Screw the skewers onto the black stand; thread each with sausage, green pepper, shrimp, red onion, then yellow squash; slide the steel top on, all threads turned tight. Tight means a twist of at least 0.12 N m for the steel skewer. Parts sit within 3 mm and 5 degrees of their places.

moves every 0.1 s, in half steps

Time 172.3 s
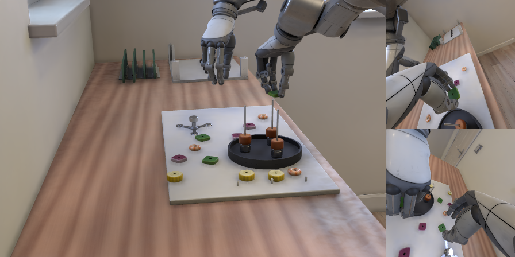C518 R515577573501600500454500411039t514523634i526578636m507578635r489543571e588521657 L547580559499600500544501410028t515471634i525427635m507427635r489456566e581508453

R474552483500536502500 L489458398500486498500e541474420
R472554483500538502500 L488468394500486500500e543484420
R472558483500538502500 L489490396498488500500
R472558483500538502500 L490506404498488498500
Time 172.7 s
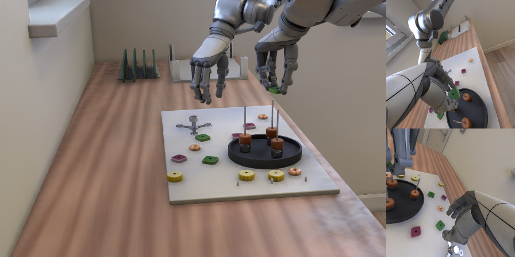C518 R508588570501600500432501426039t514523634i526578636m507578635r489543571e584523653 L545574538499600501553501415028t515471634i525427635m507427635r489456566e590504435

R474558485500536502500 L493512426498490498500
R477552486498534502500 L496510452498494500500
R482540491498526502500 L499506478
R489526494500516502500
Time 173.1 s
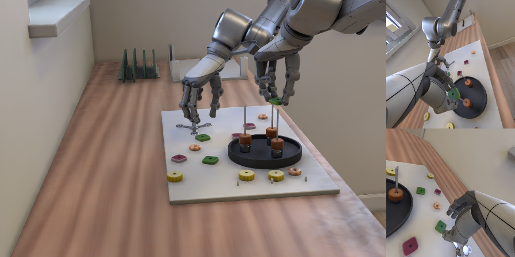C518 R503599567501600500417500444039t514523634i526578636m507578635r489543571e579530650 L543576527500600500557500418028t515471634i525427635m507427635r489456566e595506427

R495512497500508502500 Lt500495499i500503500
Lt500495499
Lt500495499
Lt500495499
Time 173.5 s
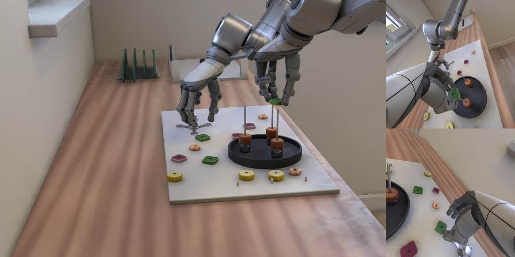C518 R502601567500600500415500447039t514523634i526578636m507578635r489543571e578532649 L543576527500600499557500418028t515471634i526427636m507427635r489456566e595506427

Lt500495499
Lt500495499
Lt500495499
Lt500495499
Lt500495499
Lt500495499m499503499
Lt500495499
Lt500495499
L502504502t500491498i500505499m500504499r500500499
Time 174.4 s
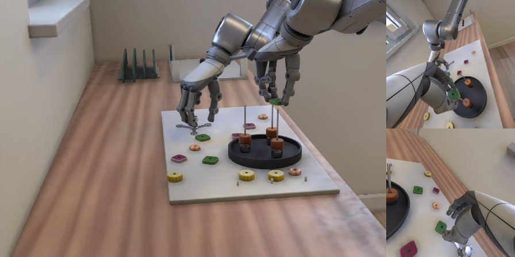C518 R502601567500600500415500447039t514523634i526578636m507578635r489543571e578532649 L543576527500600500557500418028t515471634i526427636m506427635r489456566e595506427

L502512502502500500500t500488497i499506498m500506498r500499497
L502518500t500487497
L502518500t500487497r500499497
L502518500t500488498r500499498
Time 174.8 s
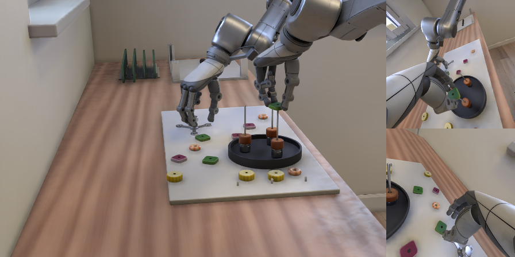C518 R502601567500600500415500447039t514523634i526578636m507578635r489543571e578532649 L543580527500600500557500418026t515470634i525428635m507428635r489454563e593508427

L502516500t500488498i500506499r500499498e493506506
L502512500t500488497
Lt500488497m500504499
Lt500488497
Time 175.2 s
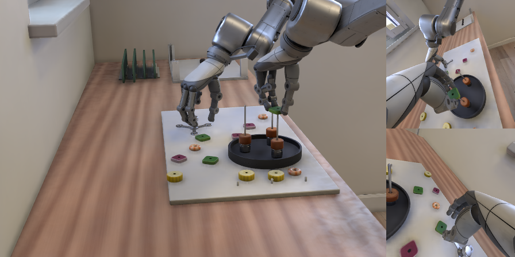C518 R502601567500600500415500447039t514523634i526578636m507578635r489543571e578532649 L543582527500600500557500418026t515470634i526428635m507428634r489454561e593509427

Lt499488497
Lt499488497
R502504500 L504508499t500485496i499506498m500505498
R502512500 L502520500t500485496m500506498
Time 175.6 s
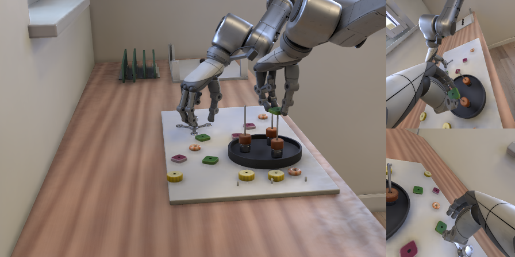C518 R502601567500600500415500447039t514523634i526578636m507578635r489543571e578532649 L543582527500600500557501418026t515470634i526428635m507428634r489454561e593509427

R502526500 L502538500t500485496
R502538500e493518493 L502552500t500485496r500500499
R502540500 L502560500t500485496
R502530502 L504560499t500485496
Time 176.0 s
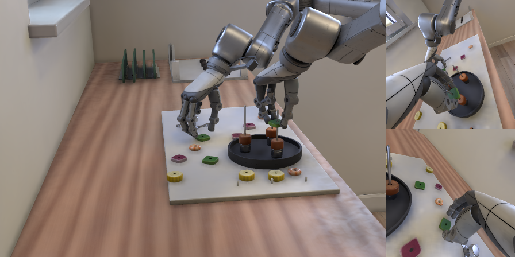C518 R502608567500600500415500447039t514523634i526578636m507578635r489543571e577535648 L543591527500600500557500418025t515470634i526429635m507428634r489454560e590515427

R504518499 L504550499t500485496
L502538500t500485496i499506499
L502524500t500485496
R502500500 Lt499485496
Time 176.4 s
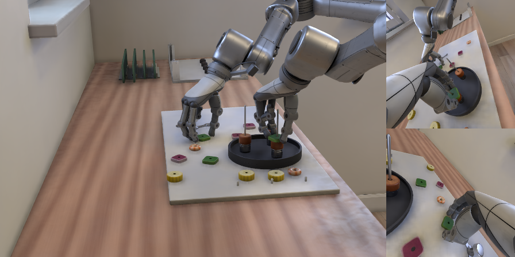C518 R503610567500600500415500447039t514523634i526578636m507578635r489543571e577537649 L543598527500600500557500418025t515470634i526429635m507428634r489454560e588521427

Lt499485496
Lt499485496
Lt499485496
Rt501504500i500496500m500496500 L502504500t500492498i499503499m500503499
Rt501505500i500495500m500495500 L502502500t500499500i500501500m500501500
Rt501505500i500494500m500495500 L502500500t500501500i500499500m500499500
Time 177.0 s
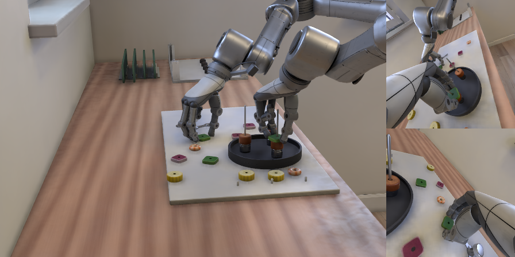C518 R502610567500600500415500447034t514525634i526576636m507575635r489543571e577537649 L543598527500600500557500418027t515471634i526428635m507428634r489454560e588521427

Rt501505500i500494500m500495500
Ri500494500m500495500 Lt500500499i500499500m500499500
Rt500499500i500499500m500498500 Lt500500499i500498500m500499500
Rt500504499i499498499m500498499r500500499 L502492500t499504500i500495500m500495500r500500501
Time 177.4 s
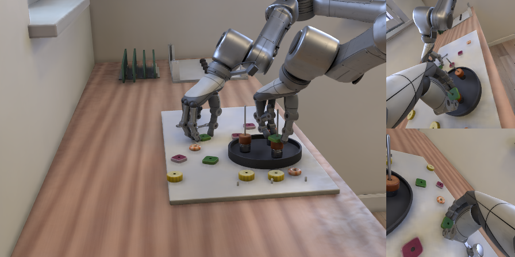C518 R502610567500600500415500447029t515526635i526571636m507571636r489543571e577537649 L543598527500600500557500418030t515473634i526427635m507426634r489454560e588521427

Rt500505499m500499499r500500497 L502476500t499507500i500493500m500491500r500502505
R504492499t501507499i500497499m500498499 L504450497500504500500t499503500i500498500m500497500e513454505
R504478499r500500497 L505426493500512500500t500499500m500501501r500501506
R513454493500498500500r500501497 L507414486500520500500r500501506
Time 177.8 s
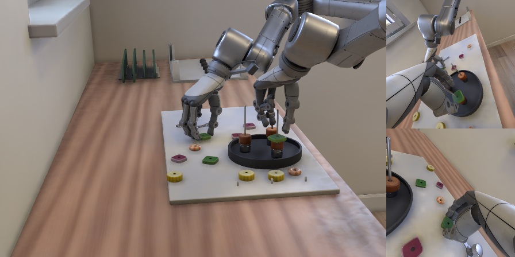C518 R503609567500600500415500447028t515527634i526571635m507572635r489543568e578536649 L543589526500600500554500416039t514477634i526422635m507421635r489455565e591513427

R530430486500496500500 L509414482500528500500t500498500r500501505
R545416479500494500500 L510430478498534500500r500501504
R558414472502492500500 L510450478498536500500
R565418466502492500500e515448501 L509470476500538498500
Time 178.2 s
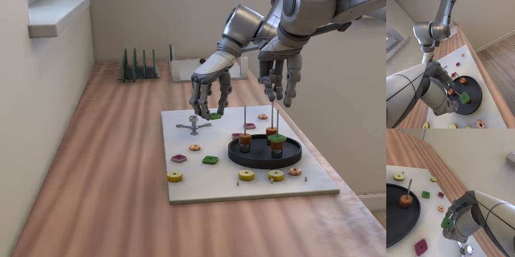C518 R511593563500600500417500444028t515527634i526571635m507572635r489544566e581527651 L545575522499600500533500406036t514475634i526423635m507423635r489457571e597506424

R572426463500492500500e514450499 L509486476500538498500
R577432460500490498500 L511500475500538500500
R585442458500490498500 L512514477500536500500
R587456458500490498500 L510528478500536498500
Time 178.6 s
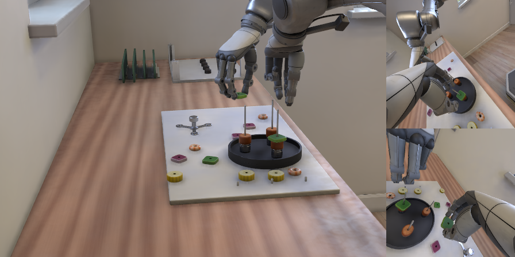C518 R527579555499600500421500438028t515527634i526571635m507572635r489544566e584518651 L547574517499600501506501400036t514475634i526423635m507423635r489457571e596513421

R585476458500490498500 L510540478500538498500e482546500
R574490464502490498500 L510552478500538500500e482544502
R556500472502492500500 L509562476498536500500
R533502483500496500500 L510570478498534500500
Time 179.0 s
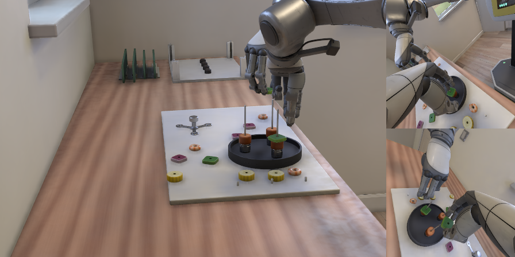C518 R541576547499600501425500433028t515527634i526571635m507572635r489544566e584515650 L549585513500600500479500402036t514475634i526423635m507423635r489457571e593522420

R515502493 L508578480500534500500
L507570484500530500500
L506552489500520500500
L507530493498512500500e493518506
